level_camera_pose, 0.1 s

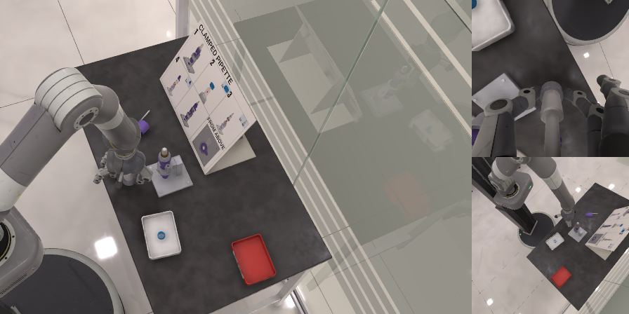R -175 1505 708, 0 100 -1, -98 0 19, 36, tips 0 -28 175, 30 95 176, 0 31 177, -30 95 176. Camera 1555, 10 88 47, 99 -11 0
R456876427500600499402500519036t500500500i500500500m500500500r500500500

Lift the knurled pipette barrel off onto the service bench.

R456879427500600499402500519021t500525490m500463485
